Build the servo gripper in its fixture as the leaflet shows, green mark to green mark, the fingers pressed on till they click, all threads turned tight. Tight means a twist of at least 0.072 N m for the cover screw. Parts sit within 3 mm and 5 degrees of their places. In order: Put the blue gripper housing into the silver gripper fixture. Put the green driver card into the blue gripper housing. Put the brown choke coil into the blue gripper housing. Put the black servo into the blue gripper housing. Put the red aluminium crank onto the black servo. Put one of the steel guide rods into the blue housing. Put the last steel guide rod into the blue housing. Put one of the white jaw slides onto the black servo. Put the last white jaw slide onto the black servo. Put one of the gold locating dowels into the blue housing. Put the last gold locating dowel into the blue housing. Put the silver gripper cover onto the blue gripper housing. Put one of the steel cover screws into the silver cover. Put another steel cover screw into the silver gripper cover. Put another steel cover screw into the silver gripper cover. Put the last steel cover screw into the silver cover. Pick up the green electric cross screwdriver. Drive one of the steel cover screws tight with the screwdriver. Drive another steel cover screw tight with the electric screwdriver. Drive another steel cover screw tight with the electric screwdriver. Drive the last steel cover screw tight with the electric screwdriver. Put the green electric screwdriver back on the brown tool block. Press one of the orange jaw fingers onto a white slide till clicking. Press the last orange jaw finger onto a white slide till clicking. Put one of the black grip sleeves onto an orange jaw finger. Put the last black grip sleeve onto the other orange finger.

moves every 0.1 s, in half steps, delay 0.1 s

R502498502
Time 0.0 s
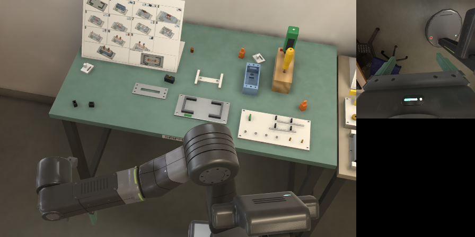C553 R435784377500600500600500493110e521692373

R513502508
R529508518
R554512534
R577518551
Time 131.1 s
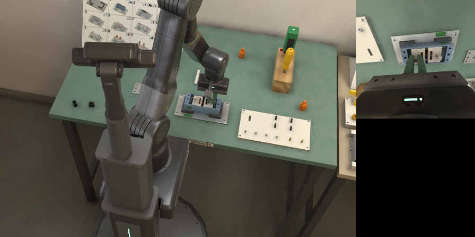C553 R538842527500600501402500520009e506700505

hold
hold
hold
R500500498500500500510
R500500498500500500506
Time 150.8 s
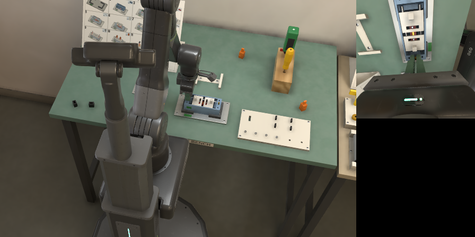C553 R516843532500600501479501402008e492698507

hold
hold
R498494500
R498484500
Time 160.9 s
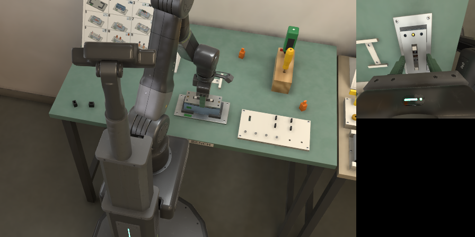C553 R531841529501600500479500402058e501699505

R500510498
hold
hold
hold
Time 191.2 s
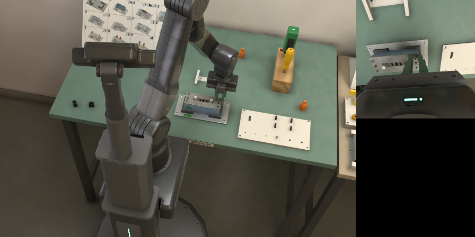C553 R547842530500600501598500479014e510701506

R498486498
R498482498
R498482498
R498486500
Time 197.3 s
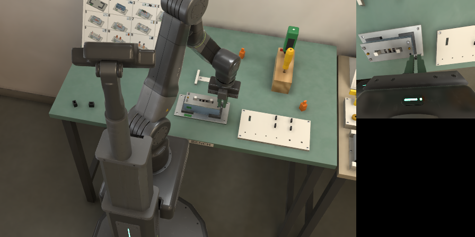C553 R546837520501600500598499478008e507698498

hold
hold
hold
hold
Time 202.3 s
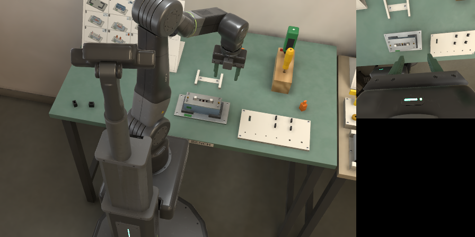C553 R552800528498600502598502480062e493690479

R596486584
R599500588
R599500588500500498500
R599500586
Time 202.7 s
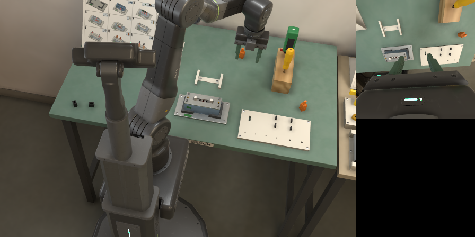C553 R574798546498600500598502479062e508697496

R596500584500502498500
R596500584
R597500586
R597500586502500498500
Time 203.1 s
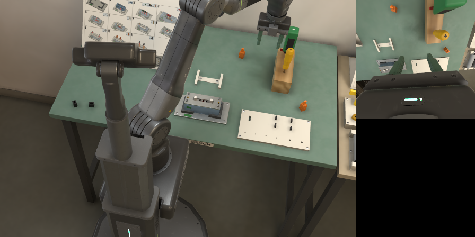C553 R595798565499600500598501478062e525711512

R594500582
R582498572502502498500
R568498560
R549498543
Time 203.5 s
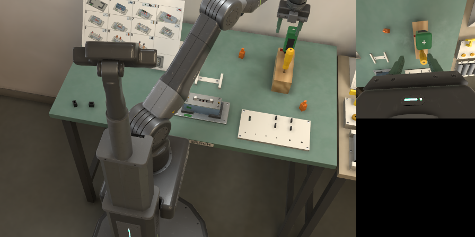C553 R613798581499600500597501478062e539730526

R531500528500500498500
R512498512
hold
hold
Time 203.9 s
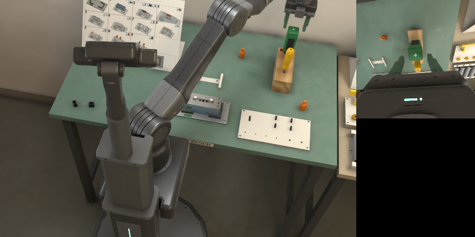C553 R618798585500600499597500478062e543738530

hold
hold
hold
R498498498
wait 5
R495496497
hold
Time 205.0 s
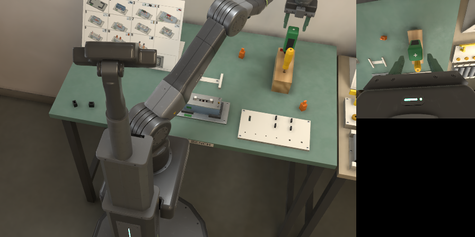C553 R618798585500600500597500478062e543738530

R498496498
hold
R498500498
R498514498
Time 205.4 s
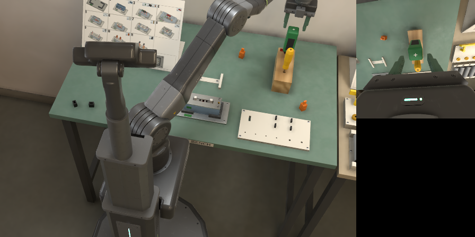C553 R618798585500600500597500478062e543738530

R498530498502498500500
R498546498
R498554498
R498560498
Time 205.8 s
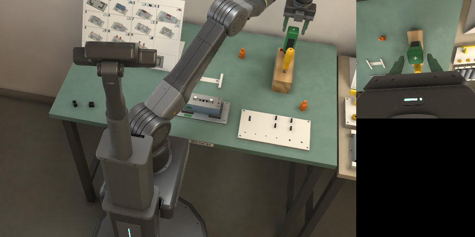C553 R618805585500600500598500478062e543738530

R498556498
R498542498
R498526498
R498512498
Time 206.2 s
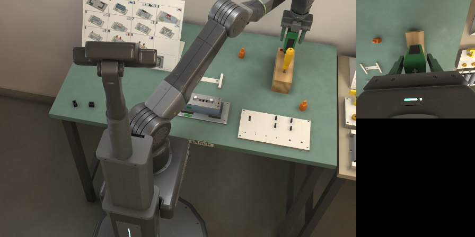C553 R618816585500600500598500478062e544740531

hold
R498498498
hold
R496498499500500500460
R496498499500500500460
R498498498500500500460
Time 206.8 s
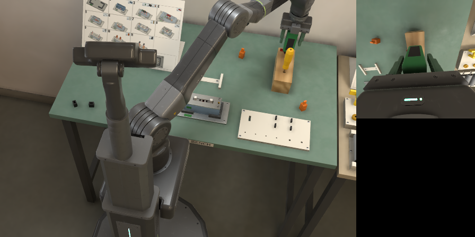C553 R618818585500600500598500478062e544740531

R498498498500500500460
R498498498500500500490
R496498499500500500490
R498498498500500500490
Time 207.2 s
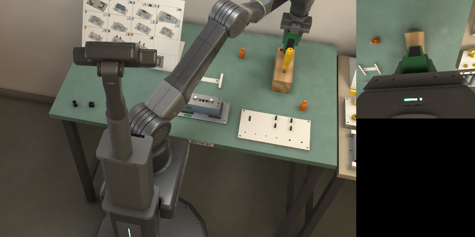C553 R618818585500600500598500478042e544740531

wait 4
R498478498
R498458498
R496438499
R495430497
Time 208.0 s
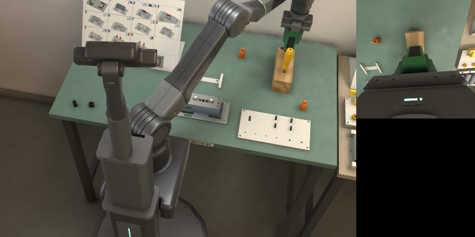C553 R618813585500600500598500478042e544739531

R496428499
R489434496
R456450481
R419466464
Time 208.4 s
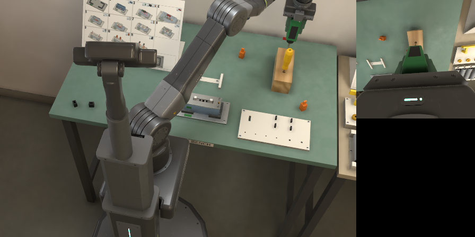C553 R617799584500600500598500478042e540732528

R394480454
R383490450
R382498444
R387500437
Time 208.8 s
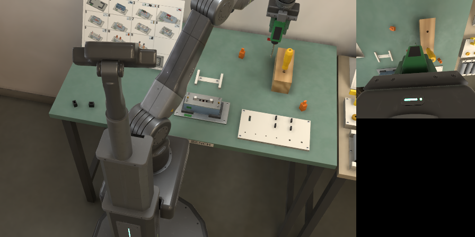C553 R594797575501600500598500478042e522711516

R392500430
R397500423
R403498414
R408498407
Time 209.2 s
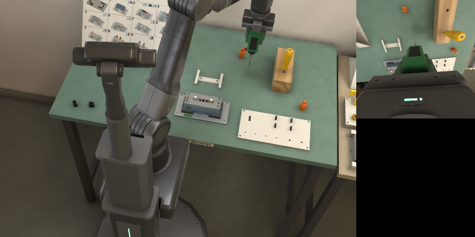C553 R571798559500600500598500478042e507698500

R414500402
R420500403
R431498412
R444498426
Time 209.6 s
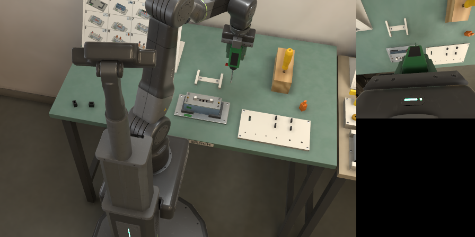C553 R554798539500600501598500478042e494691483

R461500447
R475498468
R487498484
hold
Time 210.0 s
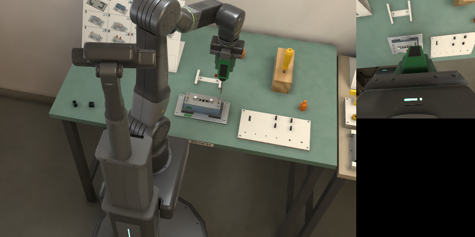C553 R546798529500600500598500478042e488690476

hold
hold
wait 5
R500498500
hold
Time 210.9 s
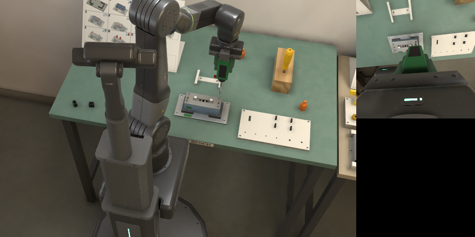C553 R546798529500600500598500478042e489690476

hold
hold
R498508498
R500516498
R500518500
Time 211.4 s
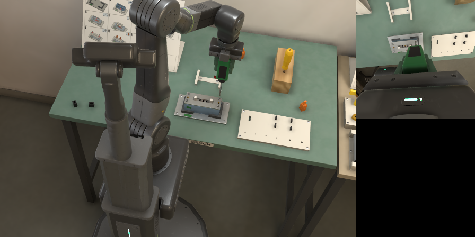C553 R546801529500600500598500478042e489690477

R500514500
R498512500
R498510500
R498508498
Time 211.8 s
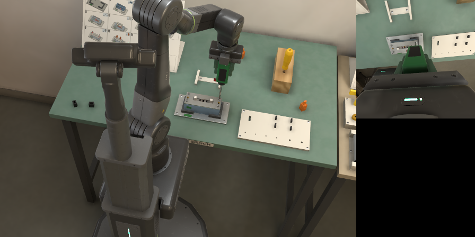C553 R546803529500600500598500478042e491690479

R498510498
R498512500500500500500
R498514500
hold
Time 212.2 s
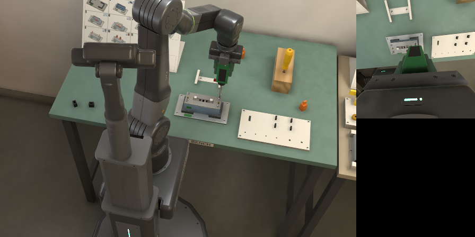C553 R546803529501600500598499479042e491690479

hold
R500516500
hold
hold
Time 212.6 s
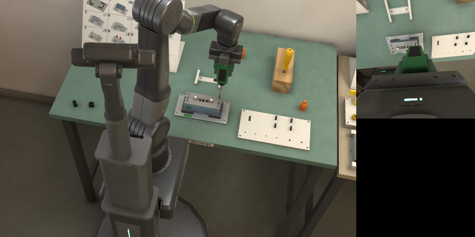C553 R546804529500600500598500479042e491690480

R498516498
hold
hold
R500516500
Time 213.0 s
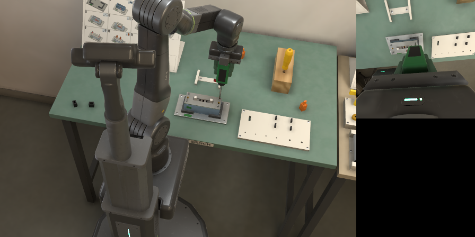C553 R546804529501600500598500479042e491690479

hold
R498516500
hold
R498518498
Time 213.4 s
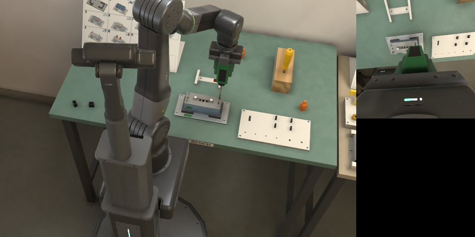C553 R546804529501600500598499479042e491690480

hold
hold
R500518500
hold
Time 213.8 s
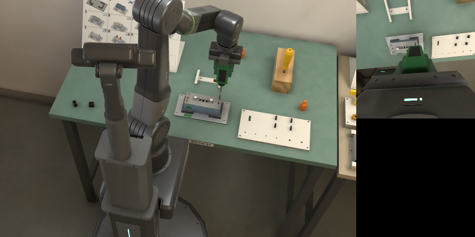C553 R546804529500600500598500479042e491690480

hold
hold
hold
hold
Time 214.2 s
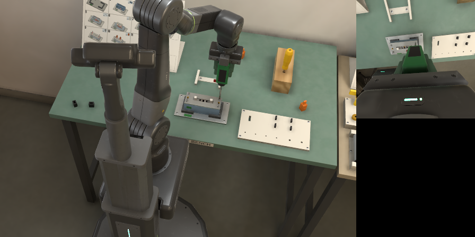C553 R546804529500600500598500479042e491690480

hold
hold
hold
hold
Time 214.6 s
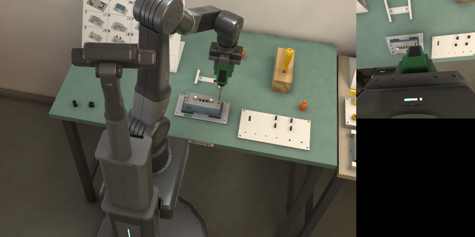C553 R546805529500600500598500480042e491690480

hold
hold
hold
hold
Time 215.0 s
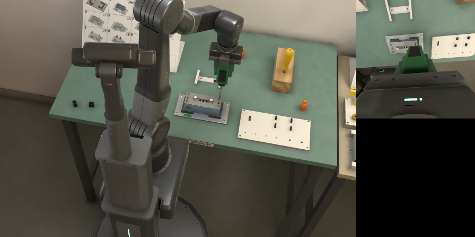C553 R546805529500600500598500481042e491690480

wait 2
R498506500
R498500500
R498500500500498500500
R500498500500492500500
